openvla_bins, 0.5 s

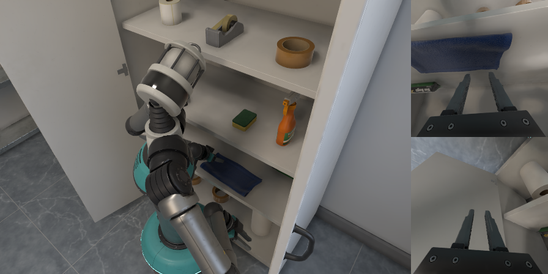R 163 407 1125, 60 65 48, 16 -68 72, 25. L 61 106 1461, 49 21 85, -73 -43 53, 44. Camera 1170, -4 -72 -70

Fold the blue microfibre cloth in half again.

128 128 128 128 128 128 80 106 121 149 120 134 123 139
